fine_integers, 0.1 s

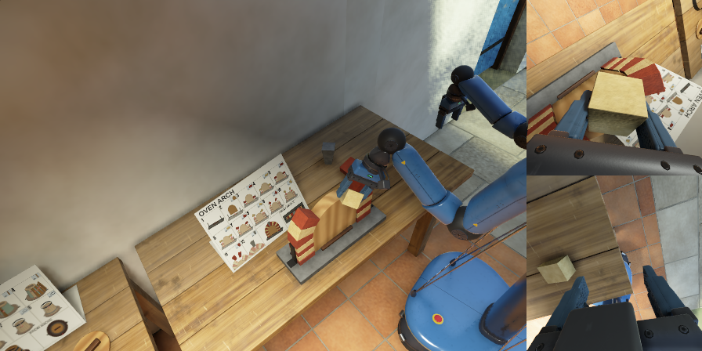R 437 -345 180, 0 0 -100, -34 -94 0, 78. L 480 336 338, 26 49 -84, 71 49 50, 59. Base. Camera 144 890 1194, 54 -39 -74, -72 -68 -16
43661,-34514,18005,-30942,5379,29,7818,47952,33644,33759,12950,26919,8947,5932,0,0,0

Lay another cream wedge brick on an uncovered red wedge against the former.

43656,-34529,18000,-30942,5379,33,7818,51086,36969,35307,17963,25305,9649,4231,2,3,3
